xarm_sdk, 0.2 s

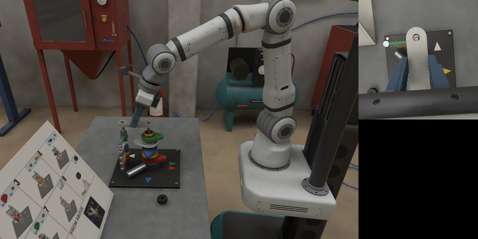R 552 192 1013, 40 5 -92, 12 -99 0, 29. Camera 314 931 1434, 11 -87 -48, -99 -13 1
arm.set_servo_cartesian([552.5, 192.1, 1012.7, 180.0, -23.6, 6.9])
arm.set_gripper_position(224)

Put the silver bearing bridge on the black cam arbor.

arm.set_servo_cartesian([552.6, 192.1, 1005.0, 180.0, -23.1, 6.9])
arm.set_gripper_position(147)
